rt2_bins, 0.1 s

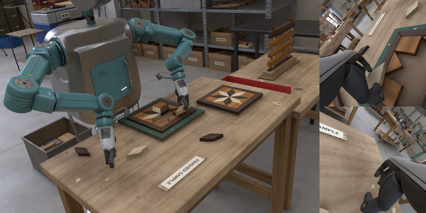R 422 -259 45, 0 0 -100, 74 -67 0, 30, tips 16 16 107, 16 78 108, 7 44 74. L 372 201 55, 0 0 -100, -89 46 0, 21, tips 17 -22 107, 17 -71 108, 6 -45 63. Base. Camera 1221 -733 687, -66 61 -43, 71 69 -12

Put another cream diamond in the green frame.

0 128 128 128 128 128 128 173 128 128 128 128 128 128 128 128 128 128 128 128 128 128 128 239 128 128 128 128 128 128 128 128 128 125 130 126
